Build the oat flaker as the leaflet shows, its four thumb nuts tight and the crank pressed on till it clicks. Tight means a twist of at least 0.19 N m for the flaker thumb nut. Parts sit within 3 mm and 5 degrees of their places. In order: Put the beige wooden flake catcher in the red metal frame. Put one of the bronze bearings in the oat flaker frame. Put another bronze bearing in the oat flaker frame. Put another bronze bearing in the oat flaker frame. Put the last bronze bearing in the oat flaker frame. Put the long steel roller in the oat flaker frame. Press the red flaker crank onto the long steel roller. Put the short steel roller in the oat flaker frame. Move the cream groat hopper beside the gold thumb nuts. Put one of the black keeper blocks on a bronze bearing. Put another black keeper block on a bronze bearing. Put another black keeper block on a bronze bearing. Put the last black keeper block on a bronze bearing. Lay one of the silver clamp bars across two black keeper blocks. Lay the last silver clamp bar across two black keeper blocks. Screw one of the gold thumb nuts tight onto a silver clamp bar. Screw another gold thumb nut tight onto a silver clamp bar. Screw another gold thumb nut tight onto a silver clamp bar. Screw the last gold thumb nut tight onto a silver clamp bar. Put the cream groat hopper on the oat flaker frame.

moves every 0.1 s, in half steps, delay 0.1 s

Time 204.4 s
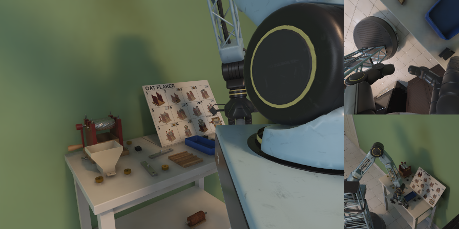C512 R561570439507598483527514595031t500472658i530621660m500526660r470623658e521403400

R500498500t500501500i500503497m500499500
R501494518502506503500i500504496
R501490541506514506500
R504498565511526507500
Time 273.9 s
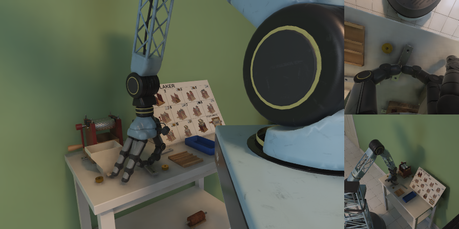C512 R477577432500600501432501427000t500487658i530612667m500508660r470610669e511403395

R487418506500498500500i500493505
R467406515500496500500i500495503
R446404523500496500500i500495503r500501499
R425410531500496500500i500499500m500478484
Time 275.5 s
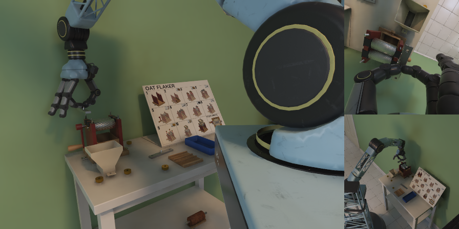C512 R413535460500600501442501418000t500487658i530595676m500508661r470603673e494413397

R497510502
hold
R500500500
R500500500
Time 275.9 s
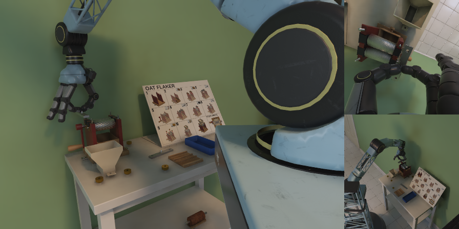C512 R412536461500600501442501418000t500487658i530595676m500508661r470603673e493413397

hold
hold
R500500500
hold
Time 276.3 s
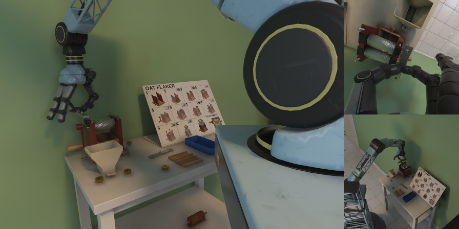C512 R412536461500600501442501418000t500487658i530595676m500508661r470603673e493413397

hold
R516500511497504499500
R529502520496506498500
R524504521496506498500
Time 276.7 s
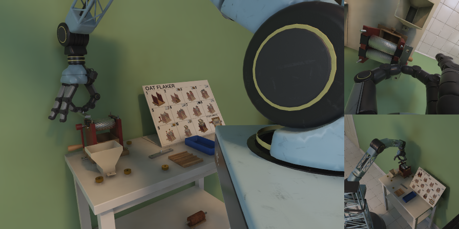C512 R416537463501600499440500420000t500487658i530595676m500508661r470603673e494414398

R511504510499502498500
hold
hold
hold
hold
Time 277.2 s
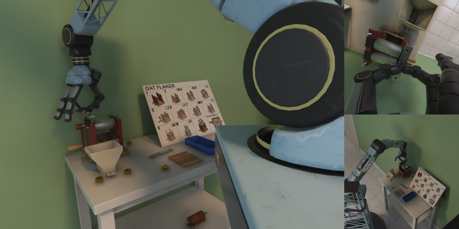C512 R416538464501600499440500420000t500487658i530595676m500508661r470603673e494415399

R502502499
R502504499
R500506500
R500506500
R500508500
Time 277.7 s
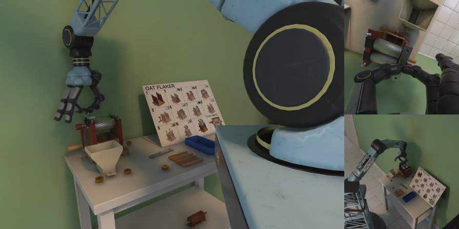C512 R416539464501600499440500420000t500487658i530595676m500508661r470603673e494415399

R500510500
R499510498
R499510498
R502510499
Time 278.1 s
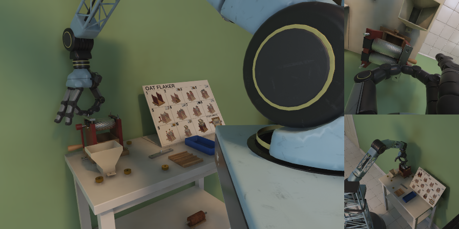C512 R416541464501600499440500420000t500487658i530595676m500508661r470603673e494416400

R500512500
R500510500
R500508500
hold
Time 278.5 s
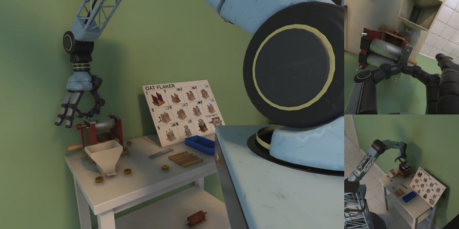C512 R416543464501600499440500420000t500487658i530595676m500508661r470603673e493417400

hold
Rt500507495m500488493r500503498
R500500500t500500501m500499500r500501500
Rt500499500m500501500
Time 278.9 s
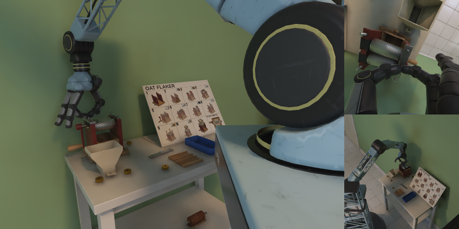C512 R416543464501600499440500420000t500487658i530595676m500508661r470602674e493417400

hold
Rt500498500m500502500
Rt500498500i500502499m500502500
Rt500495500i500505497m500506500r500503499
Rt500492500i500516492m500509500r500512492
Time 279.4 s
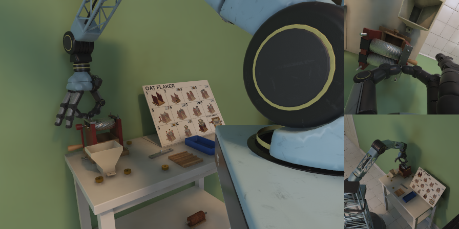C512 R416543464501600499440500420003t500484658i530597675m500511661r470604673e493417400

Rt500490500i500517490m500511500
Rt500492499i500516490
Rt500496499i500515489r500510492
Rm500502499r500510492
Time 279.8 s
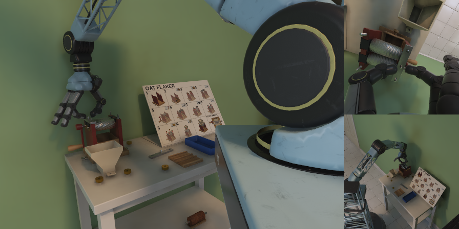C512 R416543464501600499440500420022t500476658i530614665m500521661r470615666e493417400

Ri500508494
R502488499r500505495e508496502
R502470499
R512456493500504500500i500502498r500504496
